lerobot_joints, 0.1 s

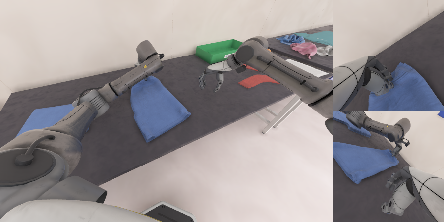R joints 76 37 -55 91 90 -67 -10, 690 7 113, -1 0 -100, 26 97 0, 44, tips 14 21 134, 25 80 135, 7 81 135, -11 81 131. L joints 50 44 -33 87 24 -104 80, 750 401 54, 1 -1 -100, -60 -80 0, 0, tips 18 -45 133, 24 -60 136, 6 -59 135, -11 -54 132. Torso joints 586. Base. Head 20 46. Camera 132 29 486, 65 24 -72, 34 -94 0
{"right_j1.pos": 75.8, "right_j2.pos": 37.1, "right_j3.pos": -54.9, "right_j4.pos": 90.6, "right_j5.pos": 89.6, "right_j6.pos": -67.3, "right_j7.pos": -10.0, "right_grip.pos": 42, "right_thumb_x.pos": 13.6, "right_thumb_y.pos": 20.5, "right_thumb_z.pos": 134.0, "right_index_x.pos": 24.6, "right_index_y.pos": 80.5, "right_index_z.pos": 135.1, "right_middle_x.pos": 6.7, "right_middle_y.pos": 80.5, "right_middle_z.pos": 135.1, "right_ring_x.pos": -11.4, "right_ring_y.pos": 81.2, "right_ring_z.pos": 131.2, "left_j1.pos": 50.3, "left_j2.pos": 43.7, "left_j3.pos": -32.6, "left_j4.pos": 87.0, "left_j5.pos": 24.3, "left_j6.pos": -103.7, "left_j7.pos": 79.9, "left_grip.pos": 0, "left_thumb_x.pos": 17.7, "left_thumb_y.pos": -45.0, "left_thumb_z.pos": 133.0, "left_index_x.pos": 24.4, "left_index_y.pos": -60.1, "left_index_z.pos": 135.7, "left_middle_x.pos": 6.4, "left_middle_y.pos": -59.2, "left_middle_z.pos": 135.2, "left_ring_x.pos": -11.0, "left_ring_y.pos": -53.5, "left_ring_z.pos": 131.8, "t1.pos": 585.9, "forward.pos": 0.0, "left.pos": 0.0, "turn_left.pos": 0.0, "pan.pos": 20.0, "tilt.pos": 45.8}

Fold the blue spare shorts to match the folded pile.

{"right_j1.pos": 75.8, "right_j2.pos": 37.1, "right_j3.pos": -55.0, "right_j4.pos": 90.6, "right_j5.pos": 89.6, "right_j6.pos": -67.3, "right_j7.pos": -10.0, "right_grip.pos": 42, "right_thumb_x.pos": 13.1, "right_thumb_y.pos": 20.4, "right_thumb_z.pos": 133.8, "right_index_x.pos": 24.6, "right_index_y.pos": 80.6, "right_index_z.pos": 135.1, "right_middle_x.pos": 6.7, "right_middle_y.pos": 81.2, "right_middle_z.pos": 135.1, "right_ring_x.pos": -11.1, "right_ring_y.pos": 81.0, "right_ring_z.pos": 131.0, "left_j1.pos": 51.3, "left_j2.pos": 43.4, "left_j3.pos": -31.6, "left_j4.pos": 89.9, "left_j5.pos": 25.1, "left_j6.pos": -108.1, "left_j7.pos": 80.3, "left_grip.pos": 0, "left_thumb_x.pos": 22.7, "left_thumb_y.pos": -82.7, "left_thumb_z.pos": 111.1, "left_index_x.pos": 20.5, "left_index_y.pos": -35.1, "left_index_z.pos": 123.5, "left_middle_x.pos": 5.6, "left_middle_y.pos": -45.8, "left_middle_z.pos": 128.3, "left_ring_x.pos": -11.0, "left_ring_y.pos": -53.3, "left_ring_z.pos": 131.7, "t1.pos": 586.0, "forward.pos": 0.1, "left.pos": -0.1, "turn_left.pos": 0.0, "pan.pos": 20.0, "tilt.pos": 45.8}
